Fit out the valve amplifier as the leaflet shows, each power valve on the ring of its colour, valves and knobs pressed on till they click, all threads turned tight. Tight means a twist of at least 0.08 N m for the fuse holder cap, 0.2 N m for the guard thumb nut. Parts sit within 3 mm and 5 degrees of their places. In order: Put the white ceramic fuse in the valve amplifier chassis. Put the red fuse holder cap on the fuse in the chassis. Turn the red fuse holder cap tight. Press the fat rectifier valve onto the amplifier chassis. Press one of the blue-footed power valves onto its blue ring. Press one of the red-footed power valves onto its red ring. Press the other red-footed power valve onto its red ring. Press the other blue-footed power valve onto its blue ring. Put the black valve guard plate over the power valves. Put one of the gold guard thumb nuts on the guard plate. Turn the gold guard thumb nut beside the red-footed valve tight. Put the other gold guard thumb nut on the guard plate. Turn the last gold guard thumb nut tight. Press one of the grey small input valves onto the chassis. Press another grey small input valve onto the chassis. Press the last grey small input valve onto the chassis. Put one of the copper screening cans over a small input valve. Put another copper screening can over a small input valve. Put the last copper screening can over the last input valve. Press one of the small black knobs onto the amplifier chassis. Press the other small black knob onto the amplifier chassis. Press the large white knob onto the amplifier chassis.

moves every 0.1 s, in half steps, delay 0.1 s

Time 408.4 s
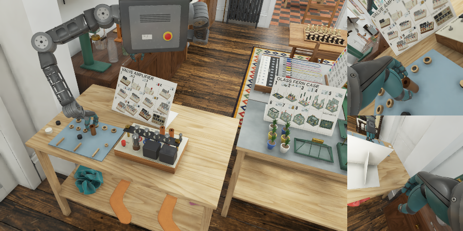C540 R442720677500600500406501465034t515522625i524572626m507571626r490540566e550670667 L386761539499600499465499406046t515484624i524423625m506423625r490460566e343641557

hold
hold
Lt500496500i500503500m500502500
Lt500494500i500504500m500504500
Li500505500
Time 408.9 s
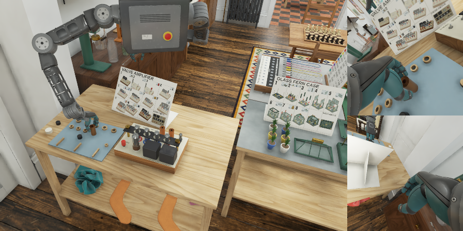C540 R442720677500600500406501465034t515522625i524572626m507571626r490540566e550670667 L386763539499600499465499406045t515483624i524423625m506424625r490460566e344641556

Lt500496500i500504500m500504500
Lt500496500i500504500m501504500
Li500504500
Lt500496500i500504500m500504500
